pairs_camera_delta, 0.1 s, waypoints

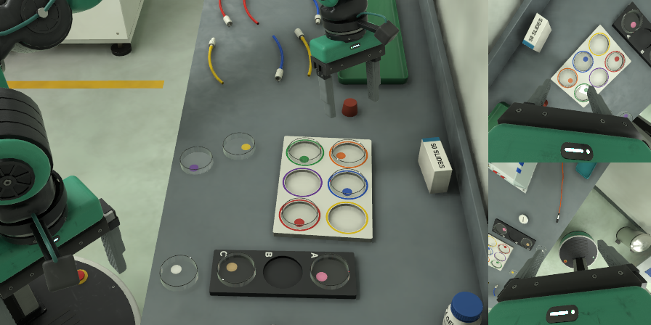R -179 132 670, 5 70 71, -75 50 -43, 110. L 180 -103 1111, 16 83 53, -90 35 -28, 74. Camera 1685, -6 -70 -71

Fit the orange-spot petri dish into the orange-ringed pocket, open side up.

done
